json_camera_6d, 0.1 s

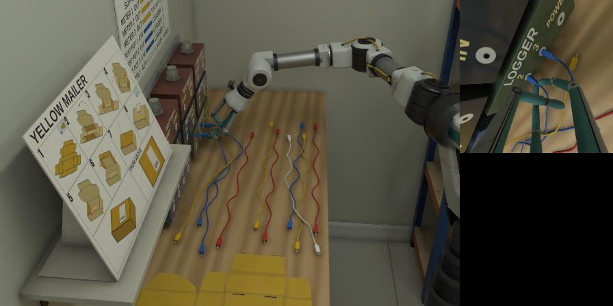R -72 -71 1957, -58 64 50, 80 55 22, 38, tips 0 53 154, 6 8 198, -11 5 200. Base. Camera 1038, -3 -85 -53
{"arm": {"position": [-0.072, -0.071, 1.957], "rotation": [0.135, -0.527, 0.839, 0.803, 0.554, 0.219], "gripper": 0.038, "thumb": [0.000, 0.053, 0.154], "index": [0.006, 0.008, 0.198], "middle": [-0.011, 0.005, 0.200]}, "base": [0.000, 0.000, 0.000]}

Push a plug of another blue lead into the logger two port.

{"arm": {"position": [-0.073, -0.071, 1.957], "rotation": [0.136, -0.528, 0.839, 0.803, 0.554, 0.219], "gripper": 0.034, "thumb": [0.000, 0.053, 0.155], "index": [0.005, 0.008, 0.198], "middle": [-0.002, 0.006, 0.202]}, "base": [0.000, 0.000, 0.000]}
